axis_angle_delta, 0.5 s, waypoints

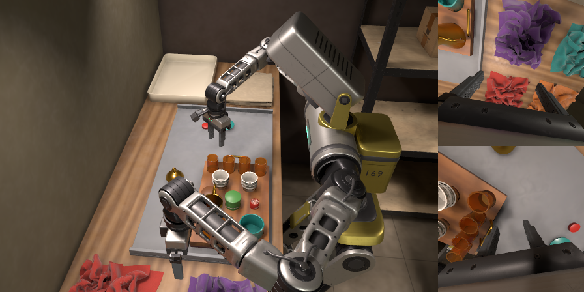R 403 -262 121, 0 0 -100, 71 -71 0, 51. L 420 340 252, 0 0 -100, 0 100 0, 110. Base. Camera 274 881 1063, 8 -76 -65, -99 -10 0

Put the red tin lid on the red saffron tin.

right position: 6.0 -17.8 -3.3; rotation: -0.80 -0.58 0.11 0.2
left position: 0.0 0.0 0.0
base: 0.0 0.0 0.0
